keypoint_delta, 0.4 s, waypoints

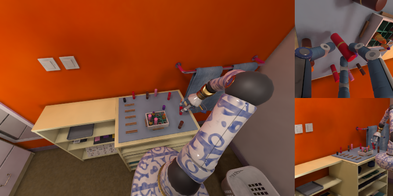R 253 612 471, -47 88 4, -88 -47 8, 30, tips 0 -28 146, 17 10 151, -18 11 151. Base. Camera 1551, 0 73 68, 100 0 0

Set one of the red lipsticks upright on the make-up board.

R513513498462483503492490500t500501501i496499499m504499498 B500500500
